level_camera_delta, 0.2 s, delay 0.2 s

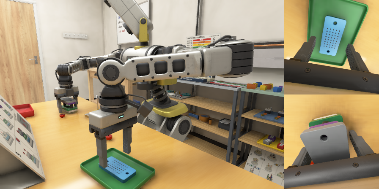R -398 276 880, 0 100 0, 65 0 76, 74. L -66 241 385, 0 100 0, -65 0 -76, 66. Base. Camera 290, 0 22 98, 100 0 0

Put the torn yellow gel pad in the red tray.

R500462500500500500500 L500531500500500500500 B500500500
